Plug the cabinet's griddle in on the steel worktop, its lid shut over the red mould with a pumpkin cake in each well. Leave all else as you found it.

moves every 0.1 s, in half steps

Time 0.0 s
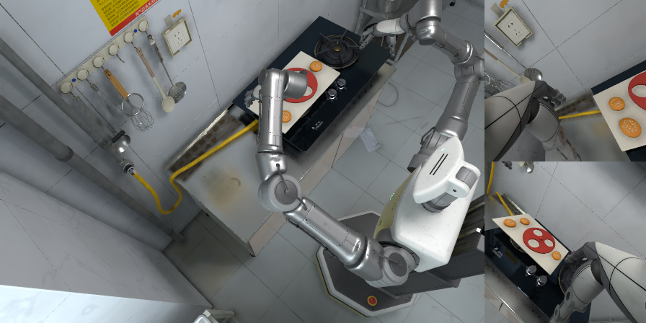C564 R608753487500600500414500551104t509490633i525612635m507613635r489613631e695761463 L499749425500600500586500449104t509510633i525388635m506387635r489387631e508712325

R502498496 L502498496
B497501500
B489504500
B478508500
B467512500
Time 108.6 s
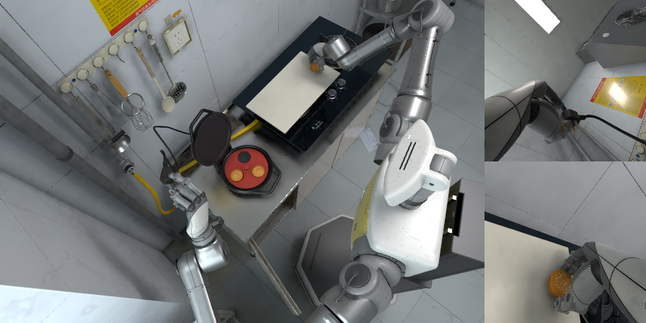C564 R556802515501600500463500593053t513515634i526585636m507584636r489543571e632698464 L440680324426467559450585484003t518458631i517424634m507451568r489454560e485727207

Ri500497499r500500497 Lt499465480
Rr500500497 Lt499465480
Rt500506500m500496499r500500497 Lt499465480
Rt500506500r500500497 Lt499465480
R502482498 Lt499465480
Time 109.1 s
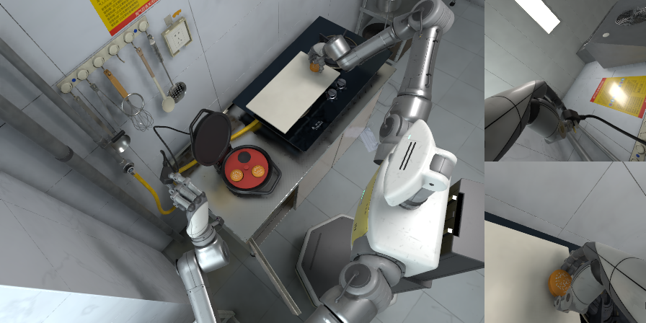C564 R556801515501600500463500593050t513517634i526584635m507583635r489543565e632698464 L440680324426467559450585484003t518458631i517424633m507451568r489454560e485727207

R500464496r500501498 Lt499465480
R491450487500498502500 Lt499465480
R478448476500496500500 Lt499465480
R457464457500492500500 Lt499465480
R435486437500488500500 Lt499465480
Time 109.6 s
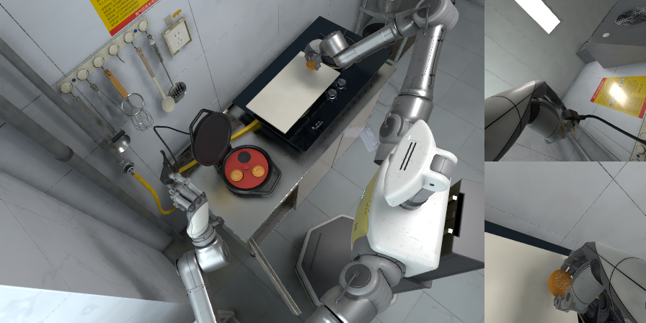C564 R549791508500600500459500591049t513518634i526584635m507583635r489544564e633693462 L441680324426467559450585484003t518458631i517424634m507451568r489454560e485727207

R422498425500488500500t500506499i499497500m500496499r500501499 Lt499465480
R420502426500486500500 Lt499465480
R420500424500486500500 Lt499465480
R420500422500486500500e456554527 Lt499465480
R422500421500486500500 Lt499465480
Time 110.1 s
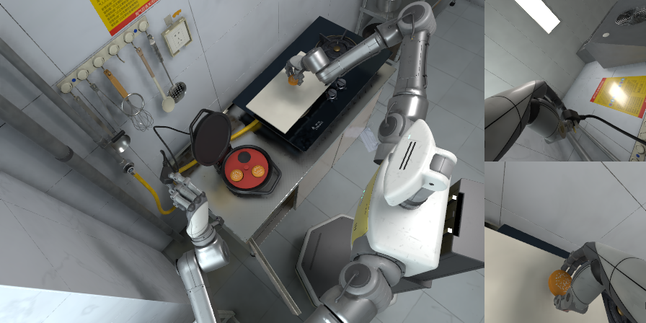C564 R527792488500600500447500585048t513518634i525583635m507582635r489545563e625706469 L440680324426467559450585484003t518458631i517424633m507451568r489454560e485727207

R422500421500484502500 Lt499465480
R426500419498484502500 Lt499465480
R430498417498486500500 Lt499465480
R433498413500486500500 Lt499465480
R437498408500486500500 Lt499465480
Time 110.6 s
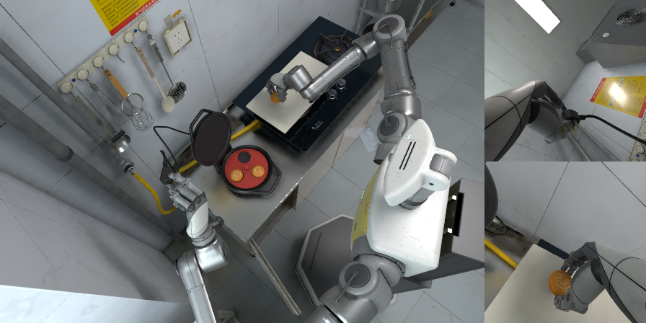C564 R508792465500600500436500577047t513519634i525583635m507582635r489545563e610721473 L440680324426467559450585484003t518458631i517424633m507451568r489454560e485727207

R439498408500486500500t500505500m500497500e422548504 Lt499465480
R439498408500486502500t499505500e414544498 Lt499465480
R439500408500486502500t499505500i500497500 Lt499465480
R441504410500486500500t499506499m500496499 Lt499465480
R442516414498486500500t499504499r500500501 Lt499465480
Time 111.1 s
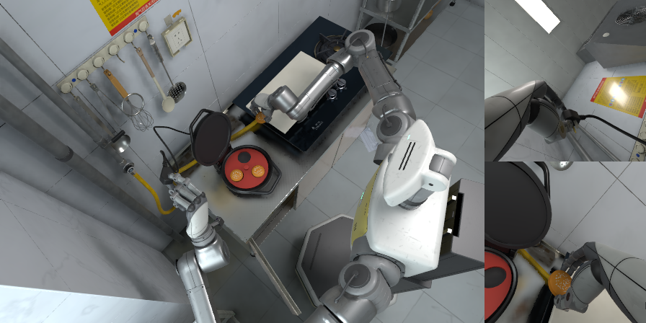C564 R491793440500600500427500568047t513519634i525582635m507581635r489545563e588734472 L440680324426467559450585484003t518458631i517424633m507451568r489454560e485727207

R442530418498488500500t499503499i500498500m500497500 Lt499465480
R448550426500488500500t499503500m500498500r500499502e422554472 Lt499465480
R451564435500490502500t499502500i500499500r500499502 Lt499465480
R456572443500490502500t499502500r500499503 Lt499465480
R460578449500490502500t500502500 Lt499465480
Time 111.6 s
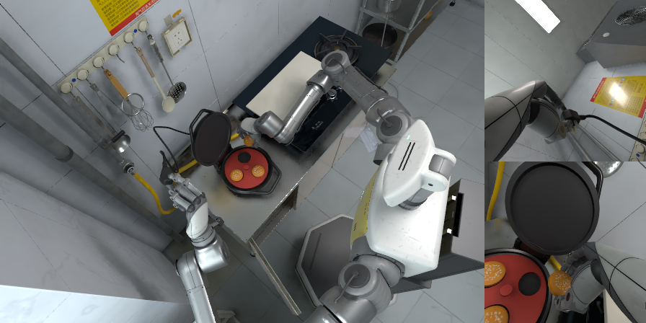C564 R477809422501600500420500560048t513518634i525582636m507581636r489544566e568749464 L440680324426467559450585484003t518458631i517424633m507451568r489454560e486727206

R460580451500492502500t500502500r500500502 Lt499465480
R460578451498492502500t500502500e453554457 Lt499465480
R474554468r500500501 Lt499465480
R493520488500498502500r500500501 Lt499465480
Lt499465480
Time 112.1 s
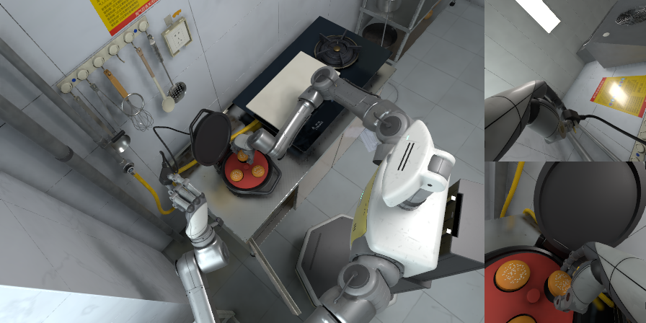C564 R469823413500600500417500556048t513517634i525582636m507581636r489544568e559761456 L440680324426467559450585484003t518458631i517424633m507451568r489454560e486727206

Lt499465480
Rr500499501 Lt499465480
Lt499465480
R500500502 Lt499465480
R500500504 Lt499465480
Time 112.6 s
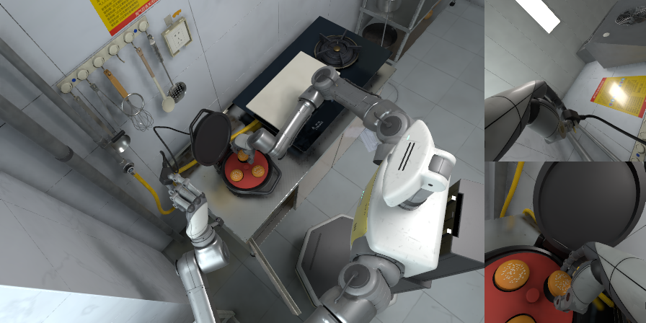C564 R469823414500600500417500556048t513517634i525582636m507581636r489543569e560761456 L440680324426467559450585484003t518458631i517424633m507451568r489454560e486727206

Lt499465480
Lt499465480
Lt499465480
Lt499465480
Lt499465480
Lt499465480
R502508502 Lt499465480
R502522504 Lt499465480
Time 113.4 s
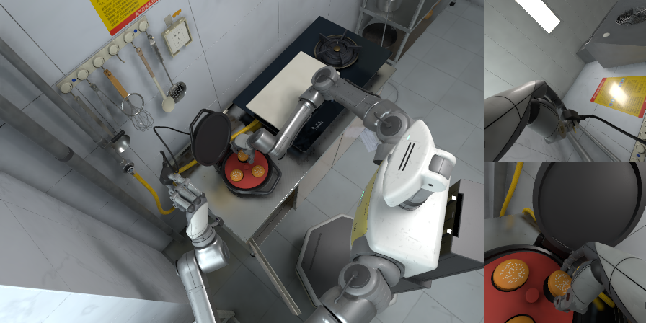C564 R469825414500600500417500556048t513517634i525582636m507581636r489543569e560761456 L440680324426467559450585484003t518458631i517424633m507451568r489454560e486727206

R502528504 Lt499465480
R502524502500500500500 Lt499465480
R502514500 Lt499465480
R502506500 Lt499465480
Lt499465480
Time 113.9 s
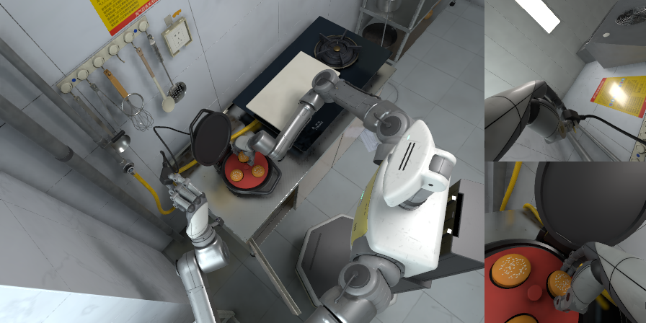C564 R469829415500600500417500556048t513517634i525582636m507581635r489543569e560764455 L440680324426467559450585484003t518458631i517424633m507451568r489454560e486727206

Lt499465480
Lt499465480
Rt500502500m500499500 Lt499465480
R502500500t500501500 Lt499465480
R502498500t500499500i500501500m500501500 Lt499465480
Lt499465480
R502494500t500499500i500502500m500502500 Lt499465480
R502482500t500499500i500502500m500502500 Lt499465480
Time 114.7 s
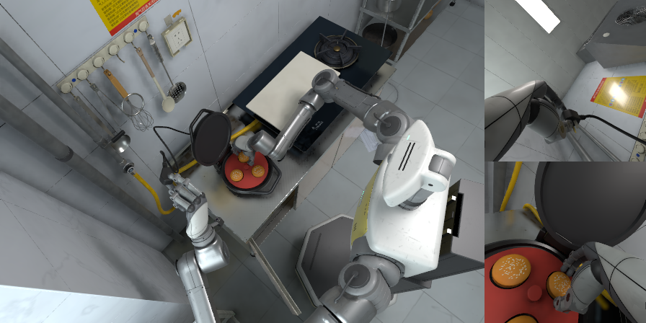C564 R469829415500600500417500556051t513515634i525583635m507582635r489543569e560764455 L440680324426467559450585484003t518458631i517424633m507451568r489454560e486727206

R504466500t500497500i500504500m500505500 Lt499465480
R504452494500498500500t499495500i500507500m500507500r500500501e491470509 Lt499465480
R503442486500496500500t500497500m500506500r500500502 Lt499465480
R504436476500494500500i500503500 Lt499465480
R506434469500492500500 Lt499465480
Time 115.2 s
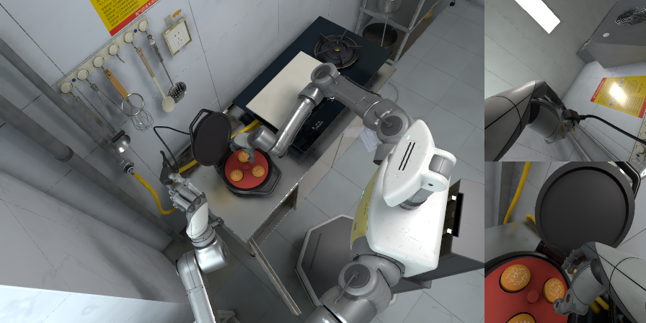C564 R470816412500600500416500554062t512512634i525590635m507589635r489543571e559757457 L440680324426467559450585484003t518458631i517424633m507451568r489454560e486727206

R506456477500494498500 Lt499465480
Lt499465480
R502496500500498500500 Lt499465480
Lt499465480
Lt499465480
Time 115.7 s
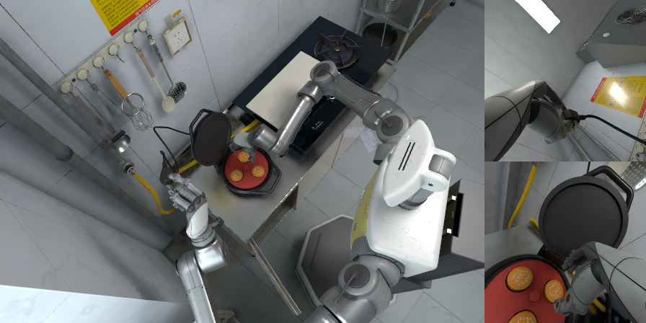C564 R470811409500600500414500551062t512512634i525590635m507589635r489543571e558755458 L440680324426467559450585484003t518458631i517424633m507451568r489454560e486727206

Lt499465480
Lt499465480
Lt499465480
Lt499465480
Lt499465480
Lt499465480
Lt499465480
R498486500502500504500t500503500i500498500m500497500 Lt499465480
R488448501507500512500t501506500i500494500m500494500 Lt499465480
R480414501511500519500t502509500i500491500m500491500e484468503 Lt499465480
R478402500514500521500t502511500i500489500m500490500e480458503 Lt499465480
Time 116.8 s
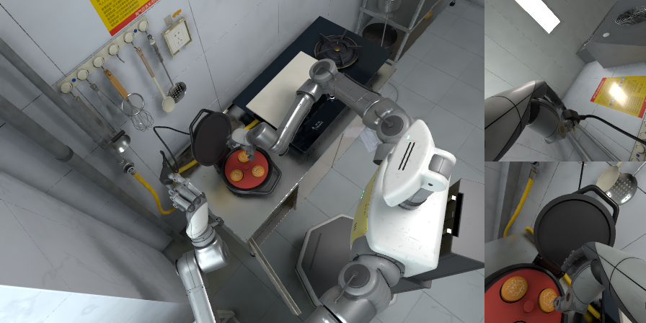C564 R467801409492600505414491551051t513517634i525584636m507584635r489543571e556751458 L440680324426467559450585484003t518458631i517425633m507451568r489454560e486727206

R476400500514500521500t502511500i500489500m500489500 Lt499465480
R476400502514500523500t502509500i500495500m500495500 Lt499465480
R476402502514500523500t501503500i500495500m500495500 Lt499465480
R476402502514500521500t500499500i500499500m500499500e480464497 Lt499465480
R474404504514500521500t500504499i500496499m500496499r500500499e478458496 Lt499465480
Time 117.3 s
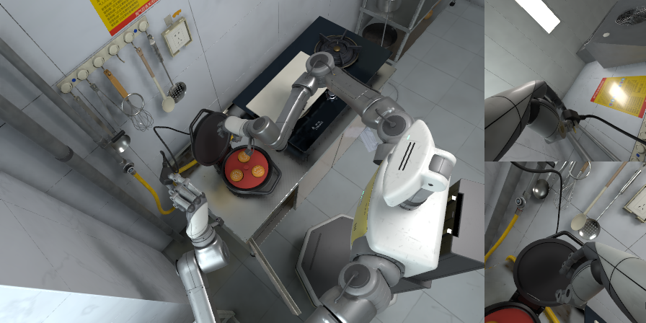C564 R459774410472594517419467548030t515527634i525573636m507573635r489543571e551742458 L440680324426467559450585484003t517458631i517425633m507451568r489454560e486727206

R467410508514500523500t500502500i500498500m500498500r500500501e482466495 Lt499465480
R457422515512500521500t500503500i500498500m500498500r500500499e484472495 Lt499465480
R446446528511500519500t500499500i500501500m500500501r500500501 Lt499465480
R439468539509500517500t500499500i500501500 Lt499465480
R435482541507500516500t500499500m500501500 Lt499465480
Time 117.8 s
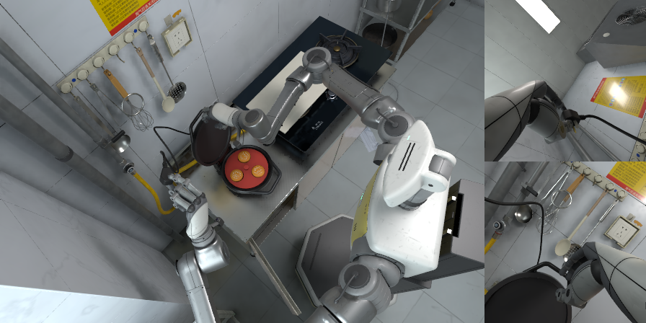C564 R445756416456586527427448544026t515529634i525572635m507571636r489543572e547735456 L440680324426467559450585484003t518458631i517425633m507451568r489454560e486727206

R439494541507500512500t500501500e485504489 Lt499465480
R452514532505500508500t500501500i500499500e489510491 Lt499465480
R468530522e491518491 Lt499465480
R475538518e493524490 Lt499465480
R491532509500500504500e498522494 Lt499465480
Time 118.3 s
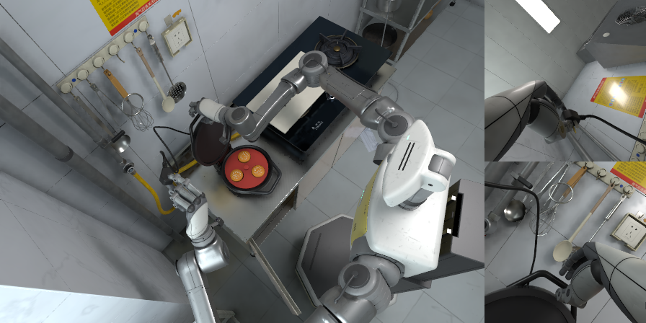C564 R432760424451582530430443542025t515530634i525571635m507572635r489543572e545738454 L440680324426467559450585484003t518458631i517425633m507451568r489454560e486727206

R525516486502500506500 Lt499465480
R554506468502500506500t499495501 Lt499465480
R567502459502500506500t498491502 Lt499465480
R575504452504500506500t498489503m500499500e515514507 Lt499465480
R580510448504500506500t498487503e512520503 Lt499465480
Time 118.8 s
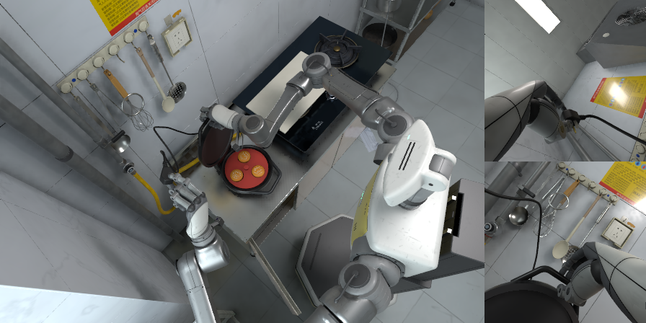C564 R445760417446578532433437540018t517538632i525572635m507572636r489543572e549741456 L440680324426467559450585484003t517458631i517425633m507451568r489454560e486727207

R584518446504500506500t497485503e512530501 Lt499465480
R584528446504500506500t497485502e508538495 Lt499465480
R584538446504500506500t497484502e505546490 Lt499465480
R583546450504500506500t497485502e505552486 Lt499465480
R581552454505500508500t498487502e505558482 Lt499465480
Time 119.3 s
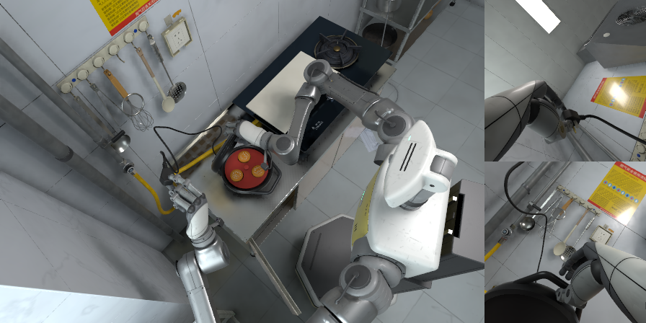C564 R465764403441573535437431537025t515530634i525571635m507571636r489543572e551751455 L440680323426467559450585484003t517458631i517425633m507451568r489454560e486727207

R577560456505502508500e506572475 Lt499465480
R573568459505502508500e526604466 Lt499465480
R569574461505500508500t499493501e549626458 Lt499465480
R566578465507500508500t499497501e567628455 Lt499465480
R560582468507500508500t500502500e583620452 Lt499465480
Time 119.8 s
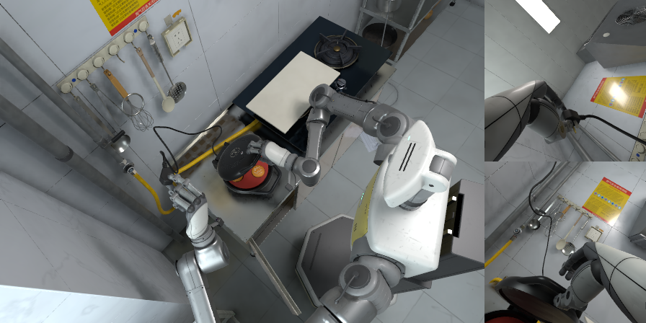C564 R485781392435566538443425534037t513518635i525571635m507571635r489543572e560779446 L440680323426467559450585484003t517458631i517425633m507451568r489454560e485727207

R556584470505500508500t501506500e597610449 Lt499465480
R552588472505500510500t501507500e605596448 Lt499465480
R544590477505500510500t502509499e599576453 Lt499465480
R537588481505500508500t502509499 Lt499465480
R529584484502500506500t502510499 Lt499465480
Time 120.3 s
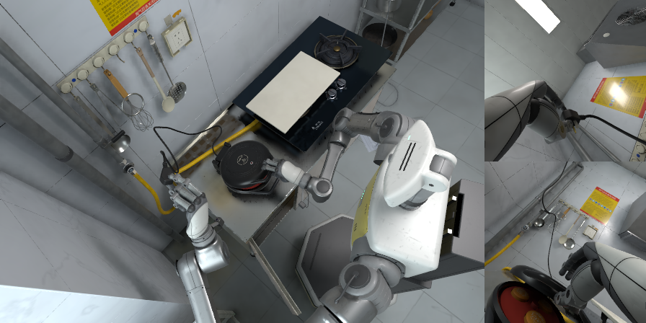C564 R498806384430558542450419530032t514523635i525571635m507571635r489543572e585801434 L440680324426467559450585484003t517458631i517425633m507451568r489454560e485727207

R519576489502500506500t502510498 Lt499465480
R514570493502500506500t502510498e513512487 Lt499465480
R512564495502500506500t502509498e507508487 Lt499465480
R516552493502500504500e509510487 Lt499465480
R527516486e517512489 Lt499465480
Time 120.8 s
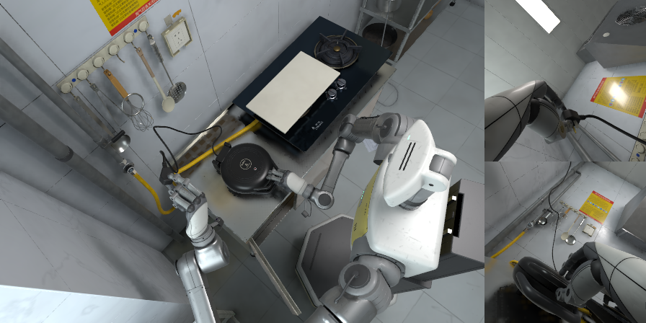C564 R502825382427553544455415527023t516532634i525571635m507571635r489543572e590806429 L440680324426467559450585484003t517458631i517425633m507451568r489454560e485727207

R537484479t500502499e531514486 Lt499465480
R539472479t499497501e539514483 Lt499465480
R533474482t499495501e529510488 Lt499465480
R519486491 Lt499465480
Lt499465480
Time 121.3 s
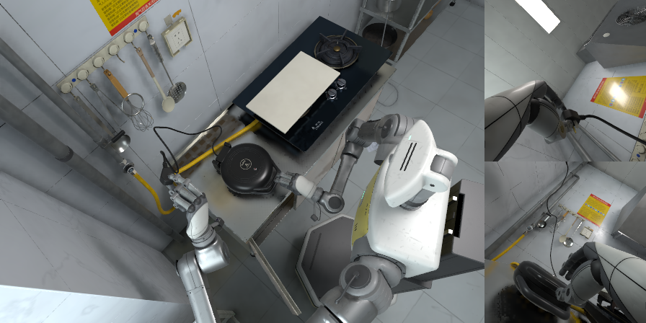C564 R510820377427553543454415528025t515531634i525571635m507571635r489543572e597808426 L440680323426467559450585484003t517458631i517425633m507451568r489454560e485727207

Lt499465480
Lt499465480
Lt499465480
Lt499465480
Lt499465480
R502498500 Lt499465480
Lt499465480
Lt499465480
Lt499465480
Lt499465480
Lt499465480
Lt499465480
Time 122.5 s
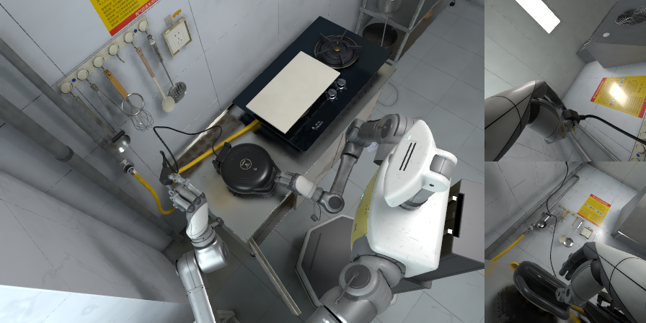C564 R510820377427553544455415528025t515530634i525571635m507571635r489543572e597808426 L440680324426467559450585484003t517458631i517425633m507451568r489454560e485727207

R488482503500496498500t499497500i500503500m500503500 L501514510t499465480
R462450505500488494500t499493500i500507500m500507500 L498544524t499465480
R442426506497482492500t498490500i500510500m500510500e451470540 L492566535t499465480
R436420509497480490500t498490500i500510500m500510500e443462542 L491572537t499465480
R436418507497480490500i500507500m500507500e445460540 L491572537t499465480
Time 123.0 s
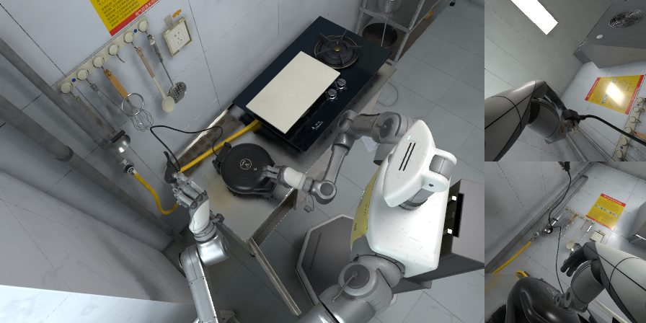C564 R497805378427559533445419522047t513519634i525582635m507583636r489543572e588803433 L438695331426467559450585484003t517458631i517425633m507451568r489454560e482736212

R440418504497482492500e444458536 L494570534t499465480
R442416502497480492500e440454534 L495572536t499465480
R442414500499480490500e438448535 L493570537t499465480
R444414500499480490500e436442533 L493572537t499465480
R446414496497478490500e438438533 L492570535t499465480
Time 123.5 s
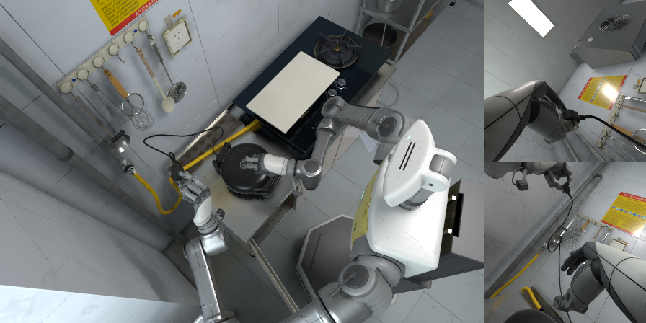C564 R480783377428567519434426512051t513517634i525585635m507585636r489543572e572790442 L435715340426467559449585484003t517458631i517425633m507451568r489454560e479748222

R446412496497478490500e438432531 L492572535t499465480
R448410496497480490500e438426529 L492570535t499465480
R447412494497480490500e442418528 L492570535t499465480
R445412494497478490500e446412528 L493570537t499465480
R446412496497478490500e454410525 L493570537t499465480
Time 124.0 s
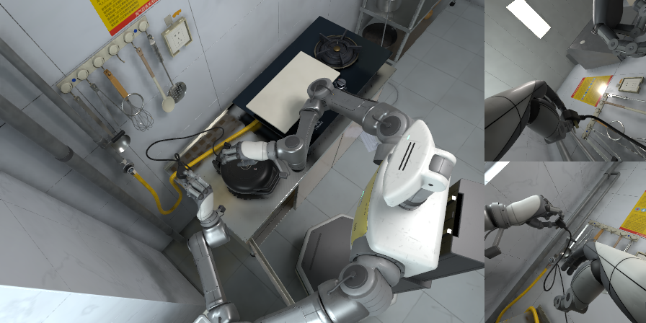C564 R465760375433574503426433499051t513517634i525585635m507585636r489543572e555769449 L432735350426467559449585484003t518458631i517424633m507451568r489454560e478759232

R446410496497480490500e457408521 L492572535t499465480
R443412494497480488500 L492570535t499465480
R439418490497478488500 L492570535t499465480
R435432485495476488500 L496554526t499465480
R430450477495476488500 L499524512t499465480
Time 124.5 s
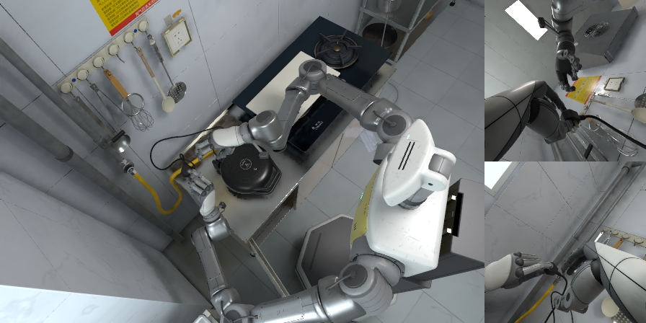C564 R449741371443582488420442484051t513517634i525585635m507585636r489543572e544745452 L430752359426467559449585484003t518458631i517425633m507451568r489454560e478768244

R426466469497478490500 Lt499465480
R423478465497478490500e454448473 Lt499465480
R442488472497484492500e464460477 Lt499465480
R473494488498492496500e483486487 Lt499465480
Lt499465480
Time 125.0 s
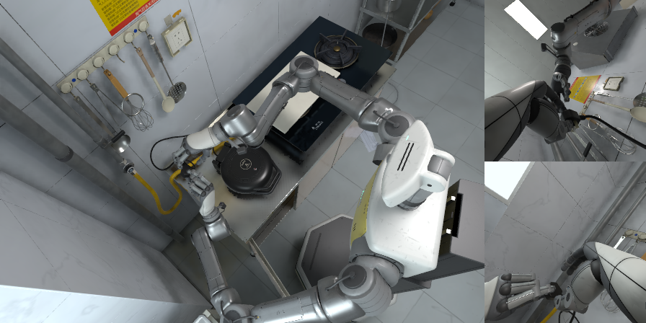C564 R435737363452585479419448473051t513517634i525585635m507585636r489543572e534733446 L429752358426467559450585484003t518458631i517424633m507451568r489454560e478768244

Lt499465480
Lt499465480
Lt499465480
Lt499465480
L502498496t499465480
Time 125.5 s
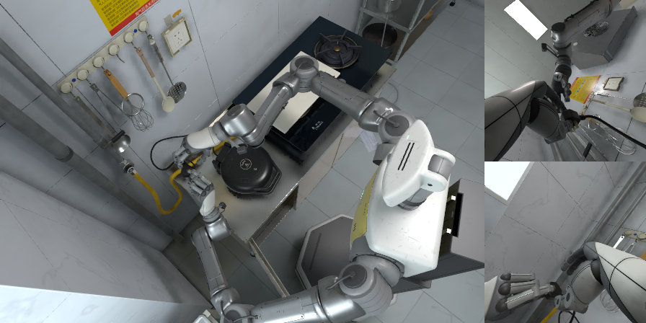C564 R435737364452585479419448473051t513517634i525585635m507585636r489543572e534734447 L429752358426467559450585484003t518458631i517424633m507451568r489454560e478768244

Lt499465480
L504498498t499465480
Lt499465480
Lt499465480
R500500500 L502498500t499465480
R494514496496502494500 Lt499465480
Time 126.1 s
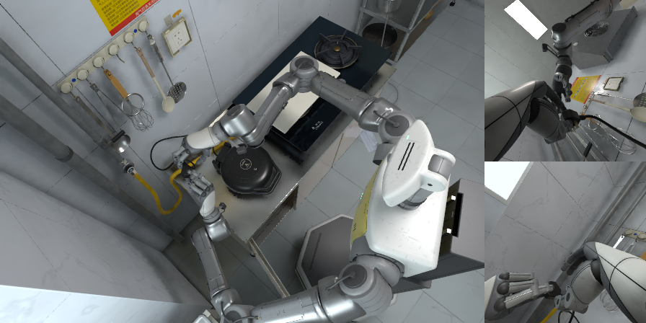C564 R435737364452585479419448474051t513517634i525585635m507585636r489543572e534734446 L429752358426467559450585484003t518458631i517424633m507451568r489454560e478768244

R487532491493504488500 Lt499465480
R483536489495504490500 Lt499465480
R485532489498504496500 Lt499465480
R487530491498502498500 Lt499465480
R489526493 Lt499465480
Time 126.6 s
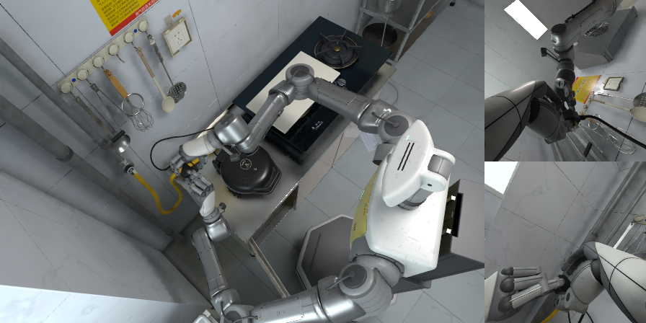C564 R430746361457587477415452478051t513517634i525585635m507585636r489543572e531739442 L429752358426467559450585484003t518458631i517424633m507451568r489454560e478768244

R496514496 Lt499465480
Lt499465480
R502498500 Lt499465480
Lt499465480
Rt500503500i500499500m500498500 Lt499465480
Rt501506500i500495500m500495500 Lt499465480
Rt501509500i500492500m500491500 Lt499465480
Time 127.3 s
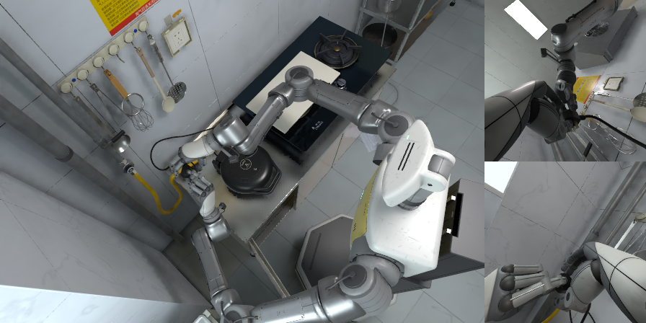C564 R429748361457587477415452478047t513520634i525583635m507583636r489543572e531740441 L429752358426467559450585484003t518458631i517424633m507451568r489454560e478768244

Rt502510500i500490500m500490500 Lt499465480
Rt502511500i500489500m500489500 Lt499465480
Rt501507500i500489500 Lt499465480
Rt500501499i500499500m500498499 Lt499465480
Rt501513496i499496498m499494497r500500498 Lt499465480
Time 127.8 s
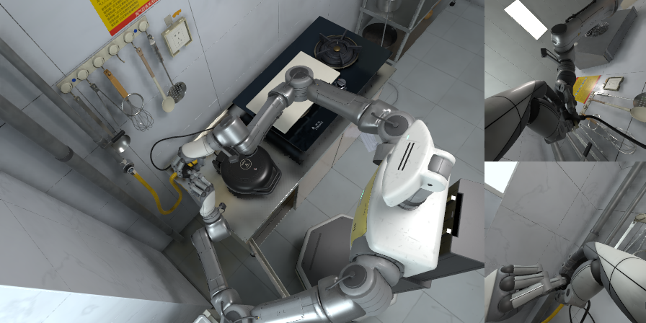C564 R429748361457587477415452478030t514526635i526572636m507573636r489543572e531740441 L429753358426467559450585484003t517458631i517425633m507451568r489454560e478768244

Rt503527491i498490496m499488494r500500497 Lt499465480
Rt504537486i498484494m499483492r500500497 Lt499465480
Rt504535487i498484495r500500497 Lt499465480
Rt504535487i498484495m500483493r500500497 Lt499465480
Rt504534487r500500497 Lt499465480
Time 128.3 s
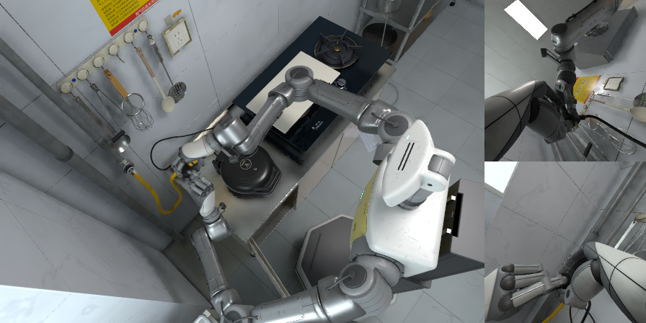C564 R429748361457587477415452478027t515529634i526571635m507573635r489543567e531740441 L429752358426467559450585484003t518457631i517424633m507451568r489454560e478768244

Rt504535486r500500497 Lt499465480
Rt504535486r500501497 Lt499465480
Rt503534487r500501497 Lt499465480
Rt503534487r500501497 Lt499465480
R504496500t503534487 Lt499465480
Rt503534487r500501498 Lt499465480
Rt503534487 Lt499465480
R504496500t503534487r500502499 Lt499465480
Rt503534487 Lt499465480
Rt503534487 Lt499465480
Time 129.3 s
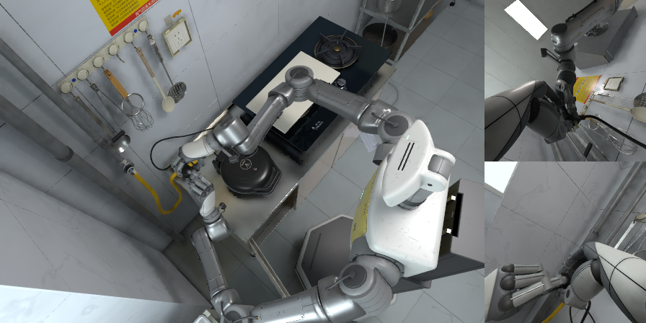C564 R429748361457587477415452478027t515529634i526572635m507573635r489547560e531740441 L429752358426467559450585484003t518457631i517424633m507451568r489454560e478768244

Rt503534487 Lt498480491i505539485
Rt503534487 Lt500498499i501504499
Rt503534487 L504500500t500501500i500499500
Rt503534487 L504500498
Rt503534487 L506500498i500500499
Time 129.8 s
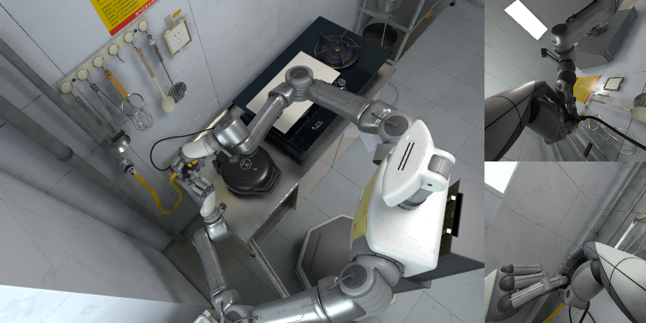C564 R430748360457587477415452478027t515529634i526572635m507573635r489547560e531740441 L430752358426467559450585484007t517459631i517421634m507451568r489454560e478768244

Rt503534487 Lt500501500i500501500
Rt503534487 L512502493t499504500i500497500
Rt503534487 L525508480t498511502i499494501m500501505r500502505
Rt503534487i497484495 L541516463t497515502i499492501m500501506r500503507
Rt503534487 L554524444500500500500t498514502m500500506r500503507
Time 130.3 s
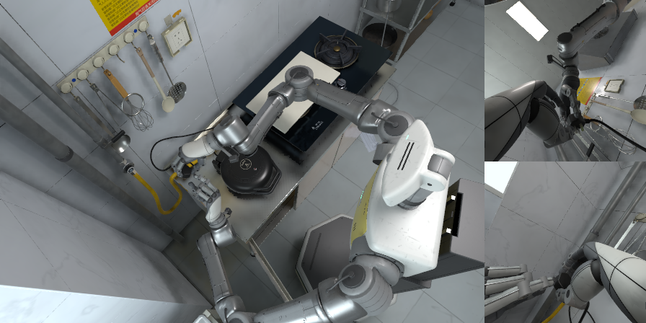C564 R429748361457587477415452478027t515529634i526572635m507573635r489547560e531740441 L436756352426467559450585484022t515471633i516414635m507453573r489456566e480770239

Rt503534487 L559530430500500496500i500499500m500500507r500501506
Rt503534487 L557536424497498490500t499505501i500502500m500500506
R507492510498504504500t503534487 L545540427493496482500i500503500m500501505
R514484531489514511500t503534487 L529542436490496475500i500503500r500500501
R521476547483522517500t503534487 L518540445488494471500i500503500
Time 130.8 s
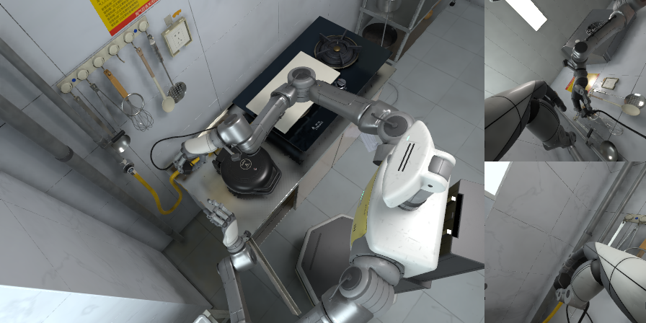C564 R431746365451584475416447486027t515529634i526572635m507573635r489547560e533743443 L447767333420484558465591477028t514479634i516416635m507453580r489457571e491771218

R524474554481526519500t503534487 L512538451488494469500i500503500
R522474553479526520500t503534487 L509536453488494467500i500503501e529482452
R522474551479524520500t503534487 L507536453488494467500
R522474551481524519500t503534487e530552500 L507536453488494467500i500502500
R520476551481526519500t503534487e526552496 L507538453488492469500
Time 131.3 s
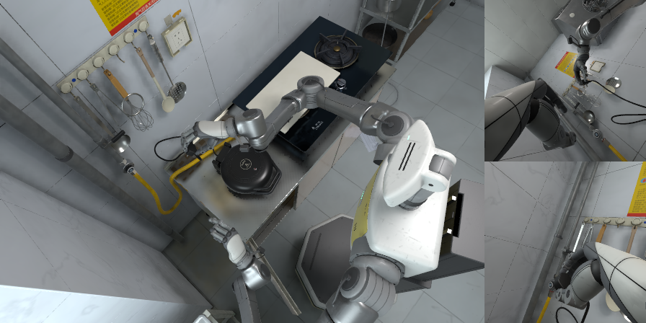C564 R435738379432569474427434516027t515529634i526572635m507573635r489547560e543759445 L449779319417517553497594465026t514479634i517420636m507453580r489457571e500766204

R522474549481526519500t503534487 L507538455488492469500
R522474549481526519500t503534487 L507538459488494467500
R520474551481526519500t503534487 L509538463488494467500
R520476549481526519500t503534487 L510540465488494467500
R518476549481526519500t503534487 L508544467486494469500e511476481
